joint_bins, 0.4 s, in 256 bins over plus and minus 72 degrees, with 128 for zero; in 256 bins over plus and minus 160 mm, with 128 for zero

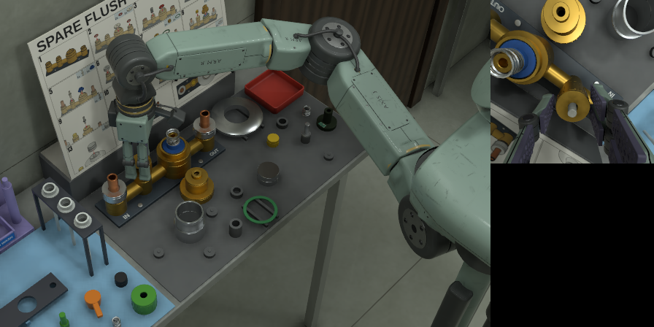R joints 20 102 -80 88 -78 100 -149, 718 237 91, 0 0 -100, -63 78 0, 43. Torso joints 570. Camera -95 815 1246, 45 -47 -76, -70 -72 4

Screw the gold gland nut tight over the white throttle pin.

129 131 125 128 132 125 188 62 128
